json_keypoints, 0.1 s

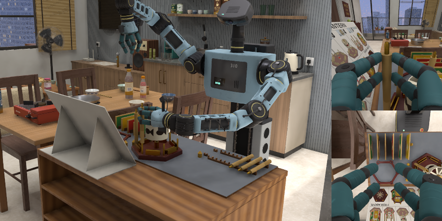R 405 -356 419, -17 0 -98, 0 100 0, 24, tips 19 -20 131, 19 20 131, -19 20 131, -19 -20 131. L 598 -75 201, -1 -100 -1, -100 1 0, 10, tips 19 13 130, 19 -13 131, -19 -13 131, -19 14 131. Base. Camera 1582 962 590, -71 -66 -25, -68 73 2
{"right": {"points": [426.1, -356.0, 537.2, 405.0, -377.9, 419.0, 405.2, -334.0, 419.0], "thumb": [18.6, -20.3, 130.6], "index": [18.6, 19.8, 131.1], "middle": [-18.6, 20.0, 131.1], "ring": [-18.6, -19.6, 130.9]}, "left": {"points": [598.6, 44.7, 201.5, 582.9, -75.2, 200.6, 612.9, -75.4, 200.7], "thumb": [18.6, 13.0, 130.5], "index": [18.6, -13.3, 130.9], "middle": [-18.6, -12.9, 130.8], "ring": [-18.6, 13.5, 130.7]}, "base": [0.0, 0.0, 0.000]}

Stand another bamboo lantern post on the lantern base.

{"right": {"points": [426.1, -355.9, 537.1, 405.0, -377.9, 419.0, 405.2, -334.0, 418.9], "middle": [-18.6, 19.6, 131.0], "ring": [-18.6, -19.0, 130.8]}, "left": {"points": [598.7, 45.2, 176.5, 588.0, -74.7, 175.5, 608.0, -74.9, 175.6], "thumb": [18.6, 0.8, 125.3], "index": [18.6, 6.1, 121.6], "middle": [-18.6, 6.0, 121.8], "ring": [-18.6, -4.6, 122.3]}, "base": [-0.2, -0.1, 0.000]}
